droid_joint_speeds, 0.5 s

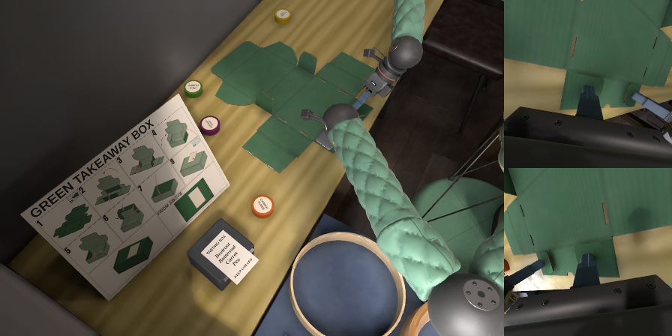R joints 91 28 -96 128 -119 71 -54, 603 100 25, 37 31 -87, -27 -86 -42, 0. L joints 111 66 -119 124 103 -50 37, 648 243 25, 13 -46 -88, -27 -87 42, 0. Torso joints 469. Camera 575 997 976, 21 -49 -84, -92 -39 0

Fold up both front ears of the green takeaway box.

[0.07, 0.10, 0.06, 0.07, 0.13, 0.02, -0.07, 1.00, 0.06, 0.05, 0.07, -0.04, 0.11, -0.14, -0.09, 1.00, 0.000]
